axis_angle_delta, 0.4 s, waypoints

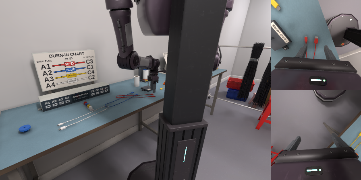R 348 -424 894, 0 0 -100, 42 91 0, 110. L 402 -50 845, 0 1 -100, -100 5 0, 59. Base. Camera -533 278 1230, 91 -18 -37, -20 -98 -1

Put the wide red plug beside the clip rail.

right rotation: -1.00 0.08 0.00 0.1
left position: -0.1 -0.1 -4.9; rotation: -0.98 0.18 0.00 0.7; gripper: 2.9
base: 0.0 0.0 0.0
